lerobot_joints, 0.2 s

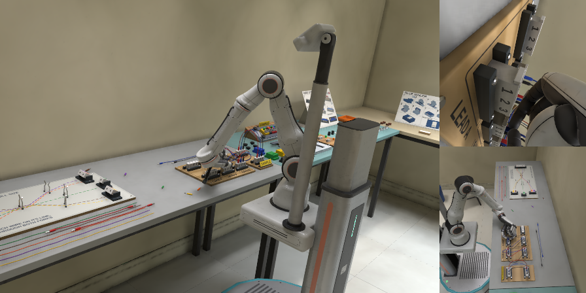R joints -31 20 133 -107 91 49, 470 -61 59, -18 -91 -36, 98 -20 0, 0, tips 22 56 154, 26 77 157, 9 64 89, -14 61 79, -31 59 72. Torso joints 414. Base. Camera -763 1511 785, 61 -73 -31, -74 -66 12
{"j1.pos": -30.6, "j2.pos": 19.7, "j3.pos": 133.4, "j4.pos": -106.6, "j5.pos": 91.1, "j6.pos": 48.5, "grip.pos": 0, "thumb_x.pos": 21.8, "thumb_y.pos": 56.3, "thumb_z.pos": 154.2, "index_x.pos": 26.3, "index_y.pos": 76.7, "index_z.pos": 157.3, "middle_x.pos": 9.4, "middle_y.pos": 64.0, "middle_z.pos": 89.3, "ring_x.pos": -14.2, "ring_y.pos": 60.8, "ring_z.pos": 79.5, "little_x.pos": -31.2, "little_y.pos": 59.4, "little_z.pos": 72.5, "t1.pos": 414.0, "forward.pos": 0.0, "left.pos": 0.0, "turn_left.pos": 0.0}

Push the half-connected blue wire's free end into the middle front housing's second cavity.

{"j1.pos": -30.7, "j2.pos": 20.4, "j3.pos": 133.7, "j4.pos": -106.5, "j5.pos": 90.9, "j6.pos": 49.2, "grip.pos": 0, "thumb_x.pos": 28.6, "thumb_y.pos": 77.5, "thumb_z.pos": 141.2, "index_x.pos": 31.1, "index_y.pos": 53.9, "index_z.pos": 141.8, "middle_x.pos": 9.3, "middle_y.pos": 64.0, "middle_z.pos": 89.5, "ring_x.pos": -14.4, "ring_y.pos": 61.1, "ring_z.pos": 79.1, "little_x.pos": -30.5, "little_y.pos": 59.3, "little_z.pos": 72.4, "t1.pos": 413.3, "forward.pos": 0.0, "left.pos": 0.2, "turn_left.pos": 0.0}
